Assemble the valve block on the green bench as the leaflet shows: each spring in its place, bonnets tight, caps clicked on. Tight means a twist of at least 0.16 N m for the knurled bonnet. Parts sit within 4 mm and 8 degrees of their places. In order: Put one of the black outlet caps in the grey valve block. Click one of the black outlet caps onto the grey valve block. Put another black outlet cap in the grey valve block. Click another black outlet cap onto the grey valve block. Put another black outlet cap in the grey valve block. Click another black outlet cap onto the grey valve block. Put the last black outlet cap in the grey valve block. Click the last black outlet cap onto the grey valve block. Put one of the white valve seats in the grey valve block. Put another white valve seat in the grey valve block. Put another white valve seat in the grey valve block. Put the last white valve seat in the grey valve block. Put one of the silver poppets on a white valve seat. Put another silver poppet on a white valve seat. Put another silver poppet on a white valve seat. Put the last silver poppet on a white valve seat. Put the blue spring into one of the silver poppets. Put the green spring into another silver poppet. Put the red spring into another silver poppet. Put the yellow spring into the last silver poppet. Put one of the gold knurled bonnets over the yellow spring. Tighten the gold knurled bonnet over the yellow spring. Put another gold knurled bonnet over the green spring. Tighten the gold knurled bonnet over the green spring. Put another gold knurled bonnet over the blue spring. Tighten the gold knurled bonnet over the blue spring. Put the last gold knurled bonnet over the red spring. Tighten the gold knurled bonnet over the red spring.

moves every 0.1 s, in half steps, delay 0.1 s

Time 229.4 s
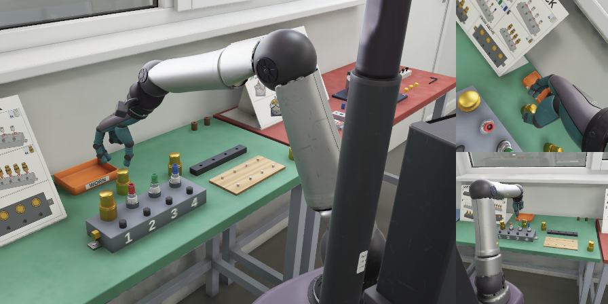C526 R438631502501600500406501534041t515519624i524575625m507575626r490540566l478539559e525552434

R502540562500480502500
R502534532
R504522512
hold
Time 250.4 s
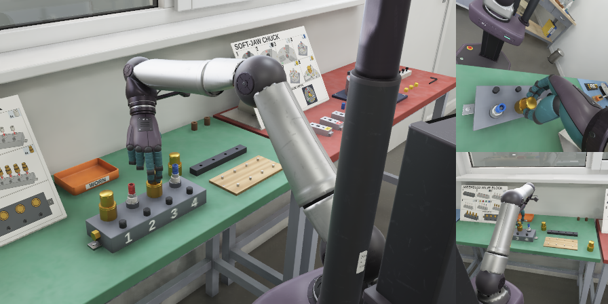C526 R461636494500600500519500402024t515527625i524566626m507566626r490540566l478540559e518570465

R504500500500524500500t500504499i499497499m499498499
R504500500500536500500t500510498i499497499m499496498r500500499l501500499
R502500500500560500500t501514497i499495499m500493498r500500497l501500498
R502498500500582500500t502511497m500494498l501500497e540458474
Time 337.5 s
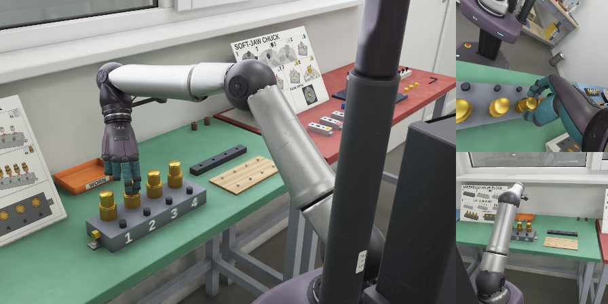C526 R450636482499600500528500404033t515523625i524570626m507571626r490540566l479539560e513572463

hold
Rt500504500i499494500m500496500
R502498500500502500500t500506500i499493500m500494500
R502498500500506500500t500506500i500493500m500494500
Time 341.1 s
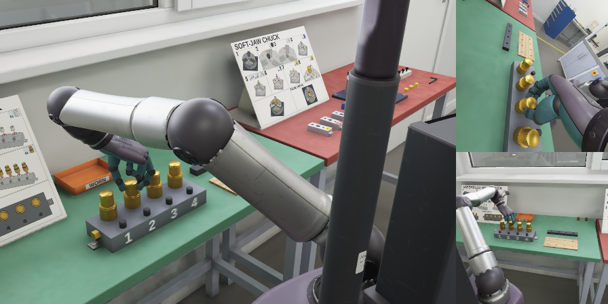C526 R450637482500600501596500528021t514527625i524563625m506564625r490543556l478542551e493573412

hold
R504498500498508500500
hold
hold
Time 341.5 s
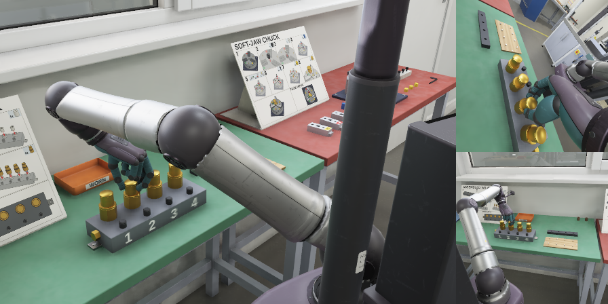C526 R450637482501600501600499508021t514527625i524563625m506564625r490543556l478542551e489578418

R502498500500500500500
hold
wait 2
R502498500500500500500
hold
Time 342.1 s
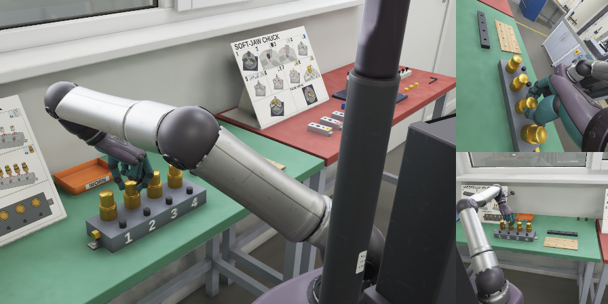C526 R450637482501600501600499507021t514527625i524563625m506564625r490543556l478542551e488579419

hold
hold
R504498498500498502500t503513497i498493498
R504498498498484502500t502506498i499497499m500498499
R504498498498466502500t500499500i501500500m500501500
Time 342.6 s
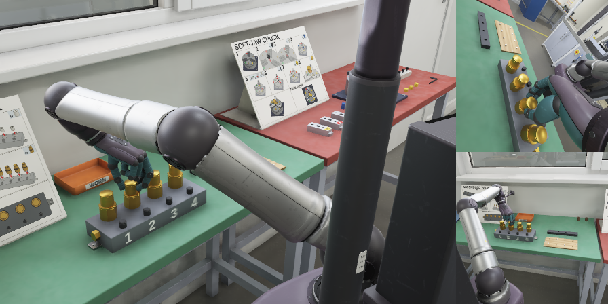C526 R450637482501600501600499508021t514527625i524563625m506564625r490543556l478542551e488579419

R504498498498430502500t500498500i500502500m500503500
R504498500498398502500t499496500i500504500m500505500
R502498498500376500500t499496500i499507500m500505500r500499502l500499502
R502498498500366500500r500499504l500499503
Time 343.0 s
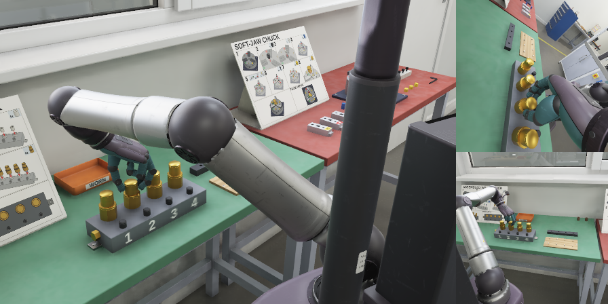C526 R450637482500600500587500549029t515524625i524567626m506568625r490543556l478542551e493572412

R500498498502364500500t501500500i500502500r500497505l501498506
R502498498502364500500r500499506l500499504
R502498498502364500500l500500503
R502498498500364502500r500501503l500500502
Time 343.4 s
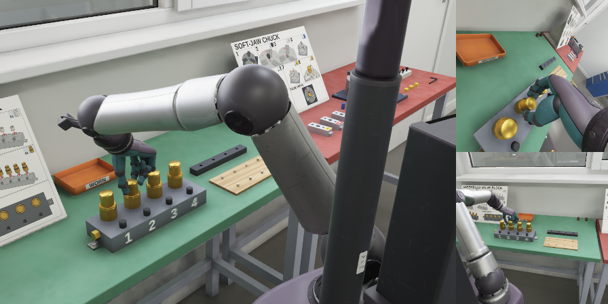C526 R450637482501600499527500596033t515523625i524570626m506571625r490540563l478540556e511558406

R502498498500372502500r500500502
R502498498500380502500
R502498498502392502500r500499501l501500501
R502496500502404502500
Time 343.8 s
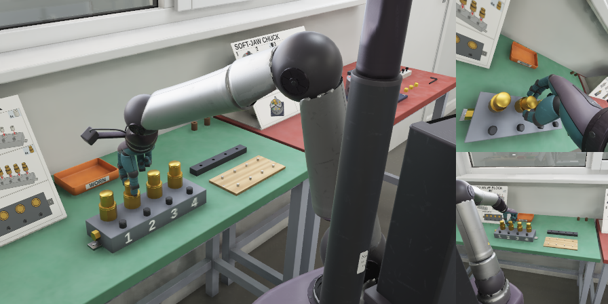C526 R450637482501600499454502589033t515523625i524570626m506571625r490541565l478540558e530548413

R502496500500414504500r500500501l500499501
R502494502500420504500l500499501
R502496502500420504500
R502494502500420502500
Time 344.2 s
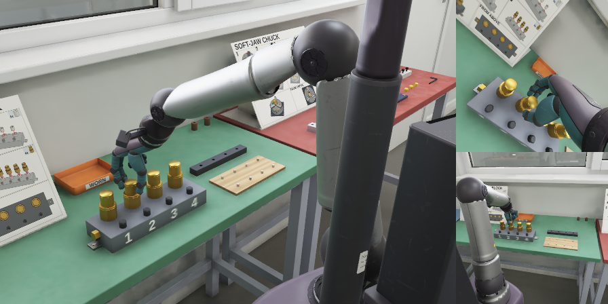C526 R450637481501600500416501554033t515523625i524570626m506571625r490540566l478539560e538546423

R502496502500416502500
R500496500498404502500
R500496500498386504500e478524582
R500496502496372504500
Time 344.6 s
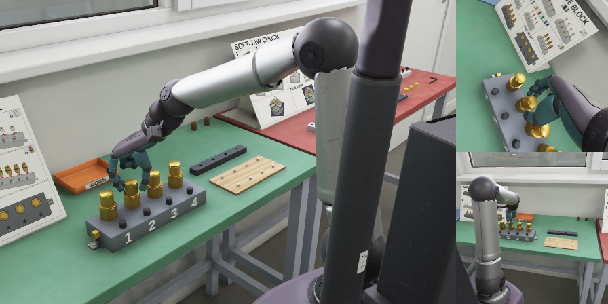C526 R450637482502600501400502505033t515523625i524570626m506571625r490540566l479539560e540547433

R500496502496366504500
R502496502498364502500
R504496500498364502500
R504498500498364500500
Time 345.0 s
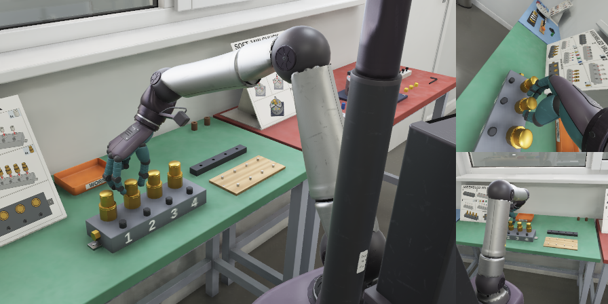C526 R450637482500600501426501433033t515523625i524570626m506571625r490540566l479539560e533553449

R504500500498364500500
R504500502498364498500
R504498502498368498500e412580534
R502498502498400498500
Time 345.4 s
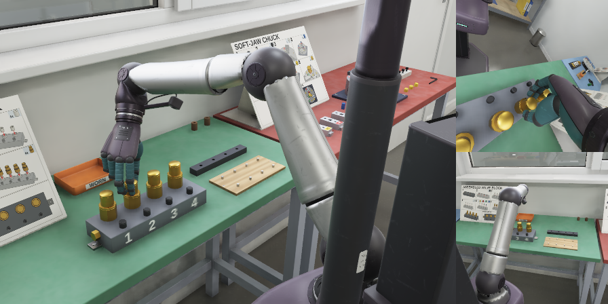C526 R450637482499600501497501400033t515523625i524570626m506571625r490540566l479539560e522566462

R502498500498444498500
hold
hold
hold
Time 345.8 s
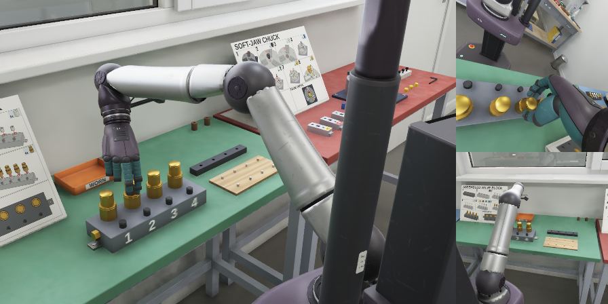C526 R450637482500600500530500405033t515523625i524570626m506571625r490540566l479539560e513573464

Rt500504500i500496500m500497500
R502500498500502500500t500506500i500494500m500496500
R502498498500506500500i500494500m500496500
R502498498500512500500t499500500i500494500m500496501
R504498500500524500500i499499499m500496500
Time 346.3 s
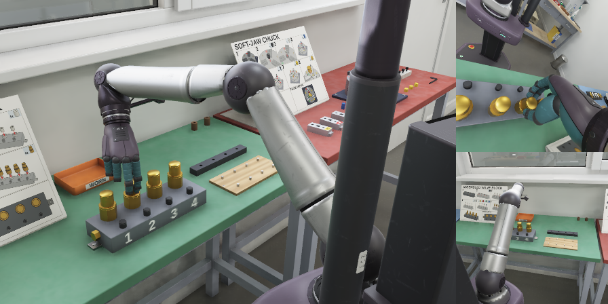C526 R450637482500600500529500404025t515526625i524565626m506567625r490540566l479539560e513573464

R502498500500536500500t500500499i499499499m500495500
R502498500500560500500t500503499i499497499m500499499
R502498500500582500500t501508498i500495499m500497498r500500499l500500499
R504498500502606502500t501512498i499493499m500496498r500500497l501500497
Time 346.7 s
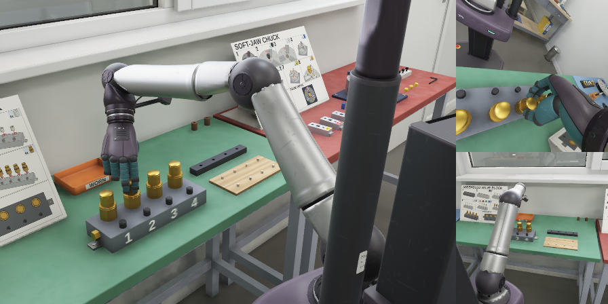C526 R450637482501600500510500401024t515525624i524564625m506564626r490540566l479539560e516570463

R504498500502622502500m500495498
R502498500500632502500t503512497i499492498m500494498r500500497l501501497
R502498500500636502500t503513497i499492498r500500497l501500497e566426412
R502498500500638502500r500500497l500500498
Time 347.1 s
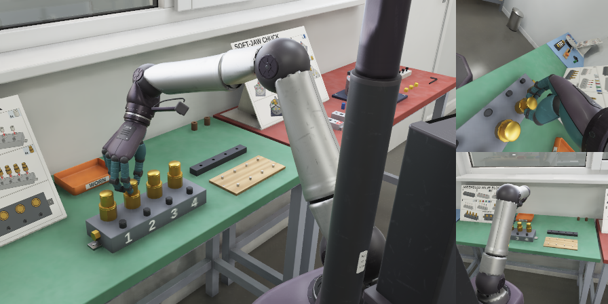C526 R450637482501600500446501416021t514527624i524563626m506564625r490540563l479539557e529559457

R504498500502636500500r500500497l500500498
R504498500502630500500
R504498500502622500500r500501497l500501498
R506498500502610502500
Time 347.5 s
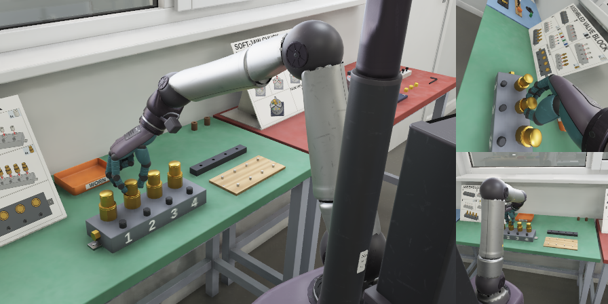C526 R450637482501600500402501480021t514527624i525563626m506564625r490540559l479540554e538549440

R506498500502596502500
R504500500502586502500t504512497i498491497r499501499l500501499
R504500498502580500500
R504500498502578500500
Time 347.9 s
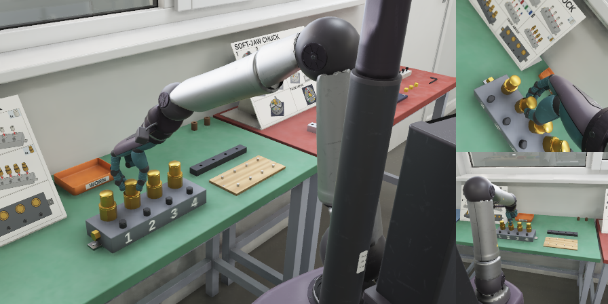C526 R450637482500600499408500540021t515528624i525564626m506565625r490541557l479541552e540546427

R502500498502578498500t502511497r500501499l500501499
R502500498502580498500
R502498498502590498500
R504498500502606498500
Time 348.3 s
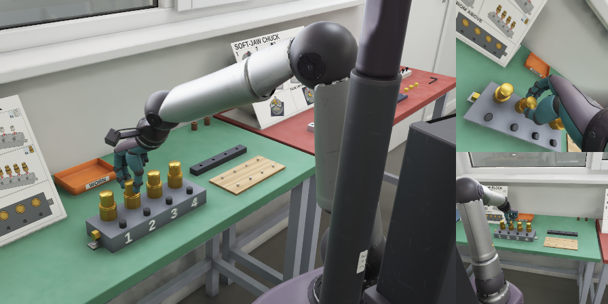C526 R450637482500600499436501577021t515528624i525563626m506564625r490542556l478542551e536546419

R504498500502620498500e404540436
R504498500502630498500
R502498498502634498500
R502498498502636498500
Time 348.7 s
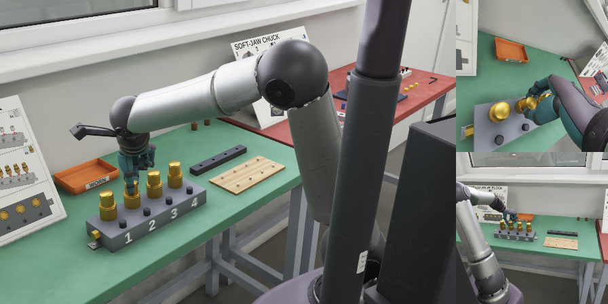C526 R450637482499600499497501600021t516527624i525563626m506564625r490542556l478542551e522551409

R502498498500636498500
R502498498500636498500t502513497m500496499
R502498498500636498500
R502498498498636498500
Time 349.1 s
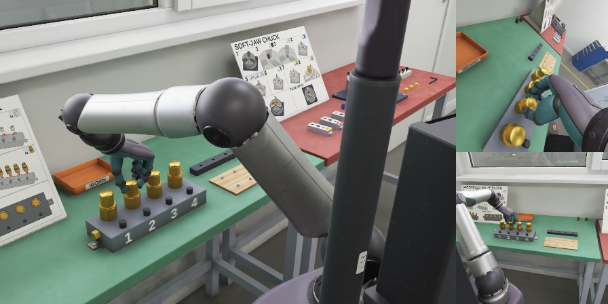C526 R450637482499600500570500571021t515527624i524563626m506564625r490542556l478542551e501565407

R502498498498612500500
R502498500498568500500
hold
hold
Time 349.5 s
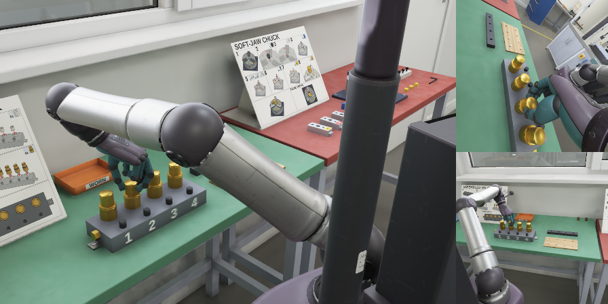C526 R450637482500600501599500511021t515527624i525563626m506564625r490542556l478542551e489577418

hold
hold
R502498498500486500500t501506499i499495499m500498499
R502498498500468500500t500499500i500499500m500499500
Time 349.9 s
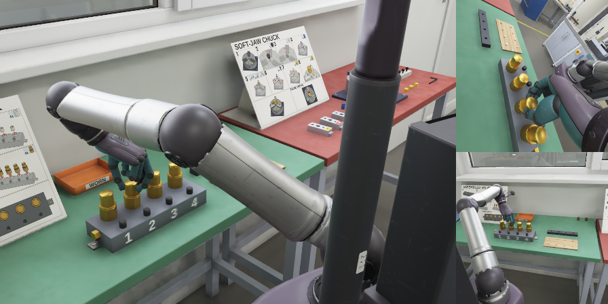C526 R450637482500600500600500509021t515527624i524563626m506564625r490542556l478542551e489578419

R502498498500430502500t500498500i500502500m500502500
R502498500500398502500t499496500i500504500m500504500
R502498500500374500500t499495500i500508500m500507500r500499502l500499501
R504498500500364500500t500498500i499507500r500497503l501498505
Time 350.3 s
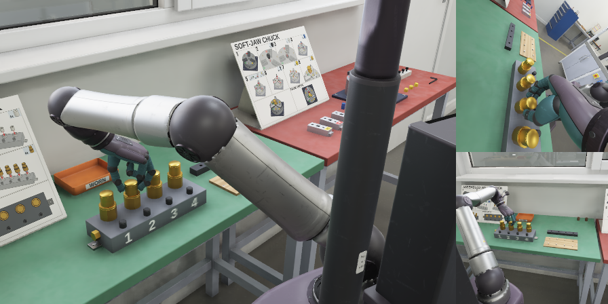C526 R450637482499600500587501549028t515524625i525567626m506567626r490542556l478542551e494572412

R504498500502362500500i499503500m500502500r500499506l500499503
R504498498502362500500t500501500r500499504l501499505
R502498496502362500500t500501500l501499504
R502498496502362500500r500500502
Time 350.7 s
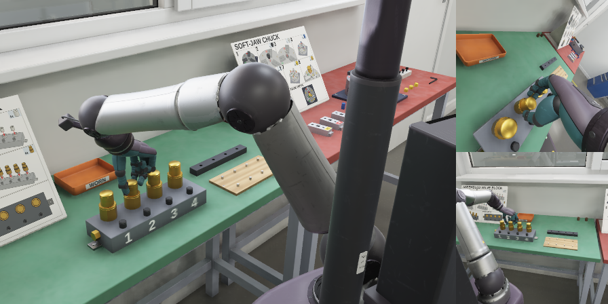C526 R450637482500600499526501597034t515522625i524571626m506571626r490540562l479540556e512557406

R502498498502372502500r500500502l500500502
R502498498500382502500r500500502l500500502
R502498498500394502500i500499500r500500502
R502496500500406502500r500500502
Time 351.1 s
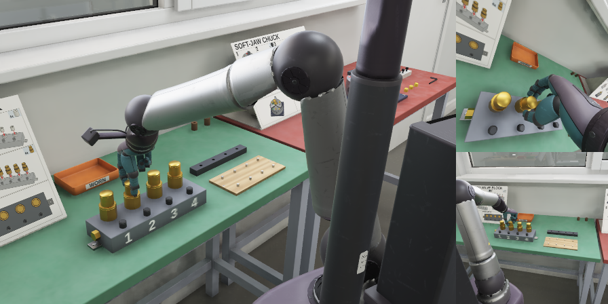C526 R450638482501600499453502588033t515523625i524571626m506570626r490540564l479539559e530548413

R504496502502414502500
R504496502502420504500
R504498502500420502500
R502496502500420502500
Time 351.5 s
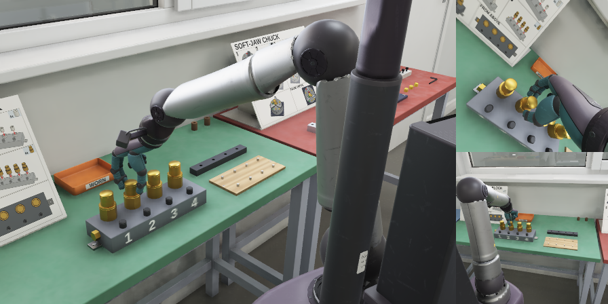C526 R450638482501600500416501554033t515523625i524570626m506570626r490540566l479539560e538546423

R502496502498416502500
R502496500498404504500
R502496500498388504500e482524582
R500496500498374504500
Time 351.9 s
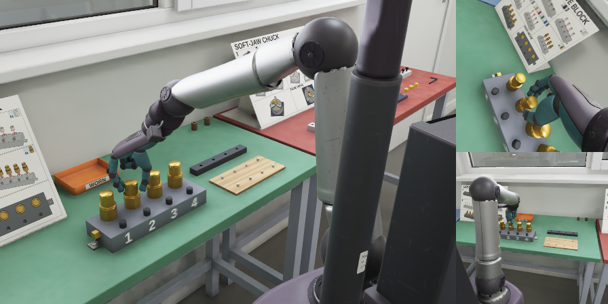C526 R450637482502600500400502505032t515523625i524570626m506570626r490540566l479539560e540547433

R500496500498366502500
R502496500498362502500
R504498502498362502500
R504498502498362500500
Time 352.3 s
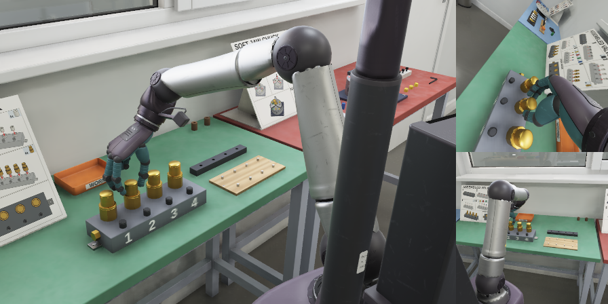C526 R450637481500600501426501433032t515523625i524570626m506570626r490540566l479539560e534553449

R504500502498362500500e418582572
R504500500498390498500
R504500500498434498500
hold
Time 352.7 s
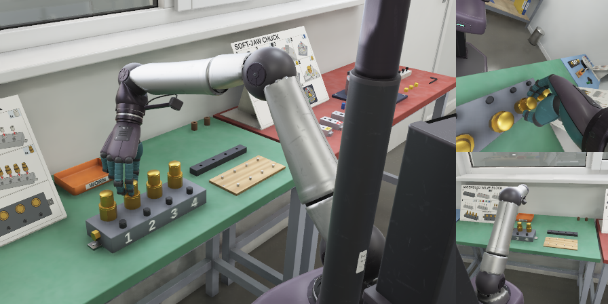C526 R450637482500600501490501401032t515523625i524570626m506570626r490540566l479539560e522566462

hold
hold
Rt500502500i500497500m500498500
Rt500506500i500493500m500494500
R502498500500502500500i500493500
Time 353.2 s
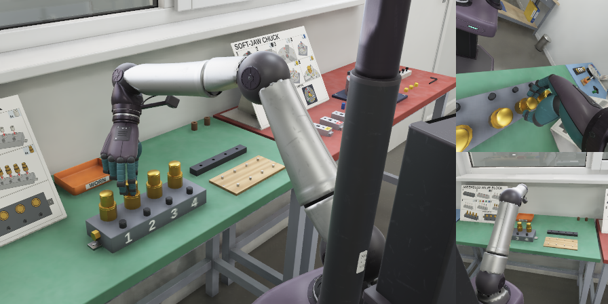C526 R450637482500600500496500400031t515523625i524569626m506570626r490540566l479539560e520568463

R502498500500506500500t500502500i500493500m500494500
R502498500500512500500i500497499m500499499
R504498500500524500500t500507498i499495498m500497498l500500499
R504498500500536502500t501512497i499494498m500496498r500500497l500500497
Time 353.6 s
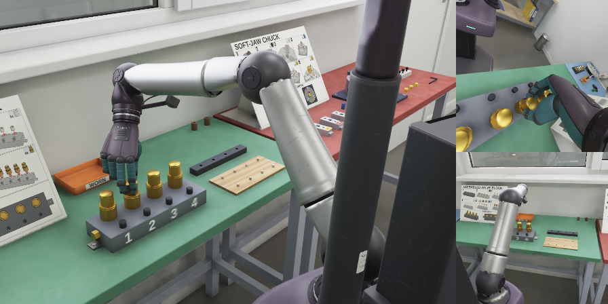C526 R450637482501600500493500400024t515525625i524564627m506565626r490540566l479539560e520568463

R504498500500560502500t502514496i499492498m500494498
R502498500500580502500r500500497l501500497
R502496500500594500500r500500497l501501498
R502498500500598500500t503512497m499493498r500500497l501501498
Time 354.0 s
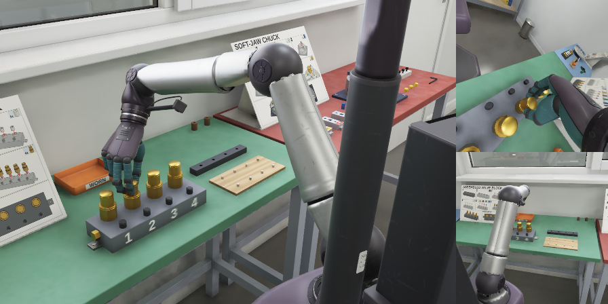C526 R450637482500600500463500407022t514528624i525563626m507565625r490540563l479539557e526562460

R502498500500600500500r500500497l500500498
R502498500500600502500
R504498500502600500500r500501497l500500498
R504498500502594500500
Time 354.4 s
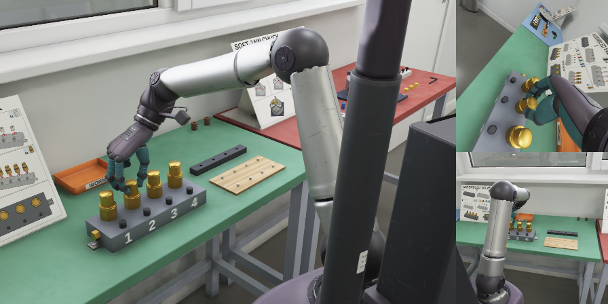C526 R450637482501600499418500443022t515527624i525563626m506565625r490540560l479540554e534554450

R504496500502566502500
R504496500502534502500i498492497r500501499l500501498
hold
R502498500500502500500
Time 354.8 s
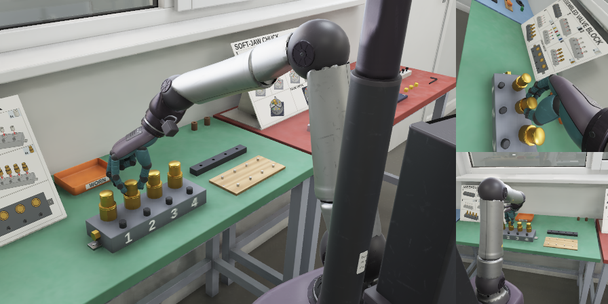C526 R450637482500600500401500483022t515528624i525563626m506565626r490541557l479541552e539549440

Ri498492498r499501499
hold
R504498500500504500500t503519495i498489497m500491496r499501500
R504498500500516500500t504524492i497486495m500488495r500501500
R504498500502530500500
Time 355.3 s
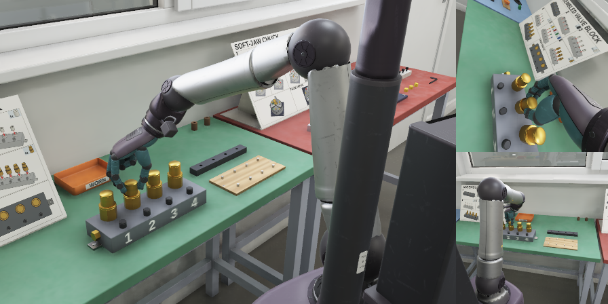C526 R450637482500600500401500485021t515528624i524563626m506565625r490542556l478541551e539549440

R502498500502546500500r500501499
R502496500500554500500
R504496500500560500500l500501500
R504498502500560500500
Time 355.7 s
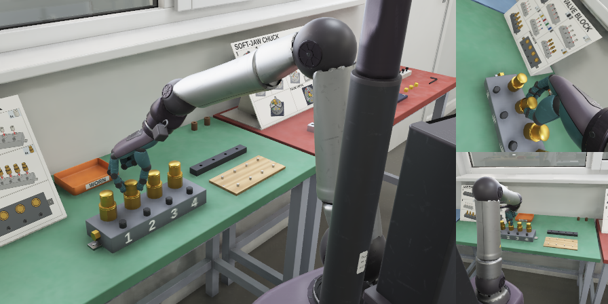C526 R450637482500600500400500508020t514529624i524563626m506565625r490543556l478541551e541547435

R504498502502560500500
R504498502500562500500
R504498502500562500500t508523493
R504498502500562500500
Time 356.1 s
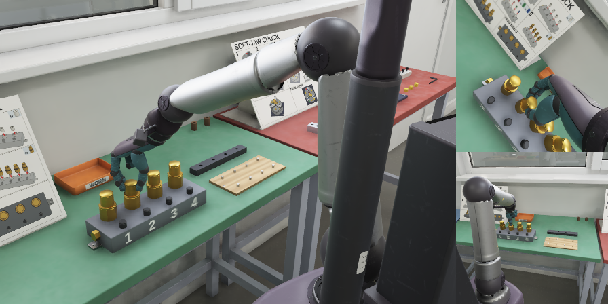C526 R450637481500600500409500542020t511529624i524563625m506565625r490543556l478542551e541546427

R504498500502562498500t510523493m499487495
R504496502502552498500
Rt512523492i497486495
hold
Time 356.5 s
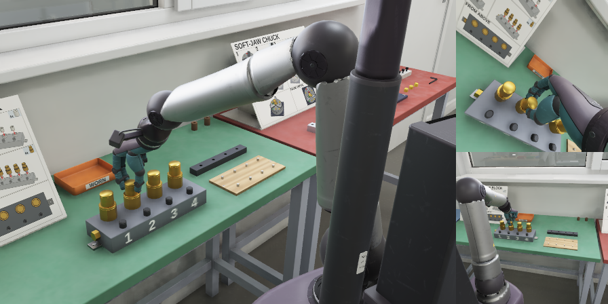C526 R450637481500600500429500570020t510529624i524562625m506565626r490543556l478542551e538546421

hold
Rt514523492m500487494
hold
Rt510518495i497490497m500490496
